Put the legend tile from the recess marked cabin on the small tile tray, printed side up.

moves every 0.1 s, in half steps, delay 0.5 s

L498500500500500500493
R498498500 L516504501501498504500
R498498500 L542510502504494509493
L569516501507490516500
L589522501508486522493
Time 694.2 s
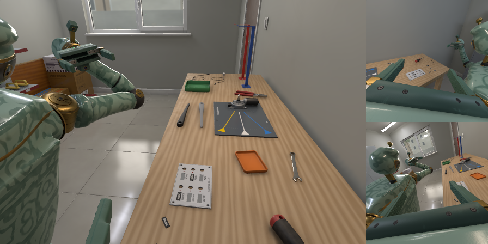C527 R466541286489507599599513510110e433596216 L436532406569506428428513432110e447579460

L600526499508484524500
L602528497510484522494e485524501
L601528495510484522500e489510504
L600530491510484524493e488496508
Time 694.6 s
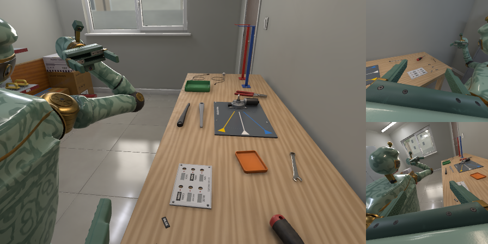C527 R466541286489507599599513510110e433596216 L442534406571511430429511430096e446582460

L598532486510482524500e494486509
L595534484510482522493
L592538477508482522500
L589540470508482522493e521464498
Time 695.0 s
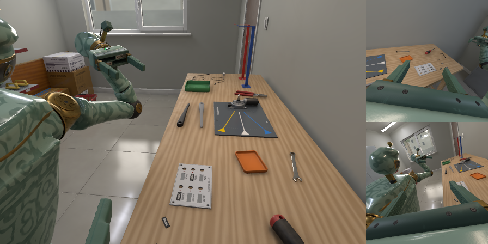C527 R466541286489507599599513510110e433596216 L464539405574529439435504424083e443589460

L581542463508484522500e540464485
L574546453508484522493e554468472
L564550443510484524500e565472460
L549552434510484522493
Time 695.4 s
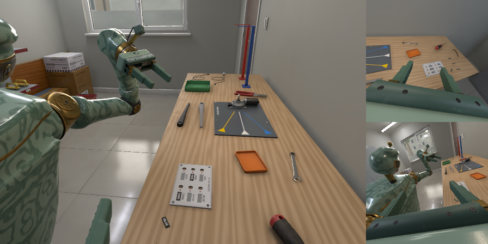C527 R466541286489507599599513510110e433596216 L485547401573547451444499417069e442586461

L531554424508484522500e558468452
L515556419508484522494e552458453
L501556419508484522500e548454450
L488556416508486524497e547454444
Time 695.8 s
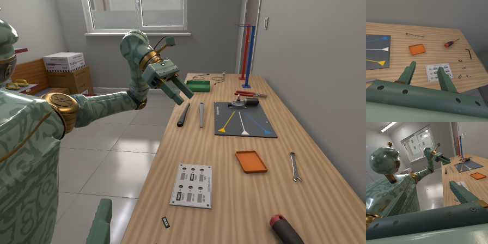C527 R466541286489507599599513510110e433596216 L504558390567565464456496410055e454577456

L477558418508486524500e544456439
L468560423510484524500e541458437
L464562432510484524500e537474434
L463564440508486522500e532488439
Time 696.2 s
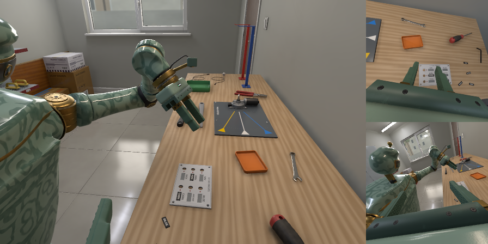C527 R466541286489507599599513510110e433596216 L509569375559577475466496406042e463571448

L468562455506490520500e523500454
L478552475505492515500
R498498502 L487534491502494509500
L494514497
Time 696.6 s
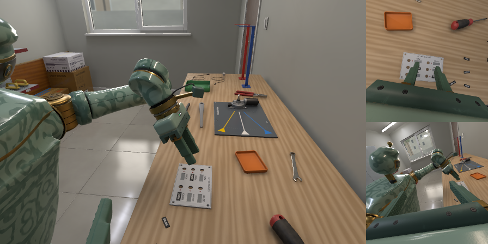C527 R466541286489507599599513510110e433596216 L504583358546588488478498402039e473562435

hold
hold
hold
hold
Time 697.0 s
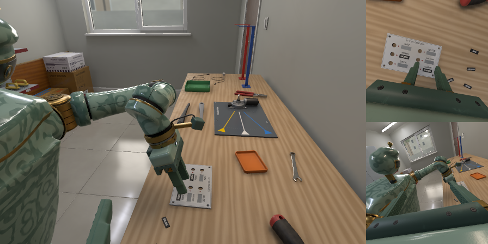C527 R466541286489507599599513510110e433596216 L498596349535594495486500401039e478561424

hold
L498498502
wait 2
L500498500
L498500500
L496504497
L496506497
L496506497500502502500
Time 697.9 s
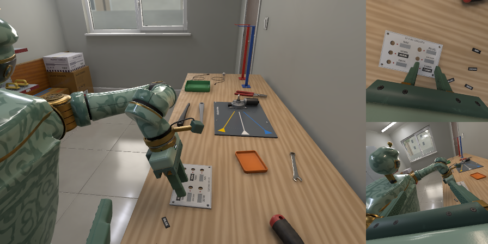C527 R466541286489507599599513510110e433596216 L498597349534594495487500401039e479562423

L494508497
L496508497
L498508500
L498508500
L498508500
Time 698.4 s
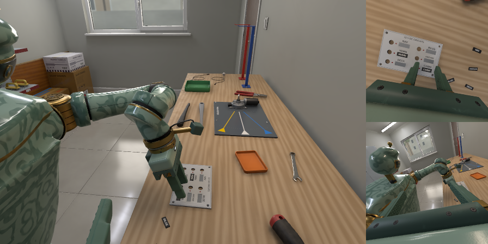C527 R466541286489507599599513510110e433596216 L497598349534594495487500401039e479563423

L498506500
L500504502
L500504502
L498506500
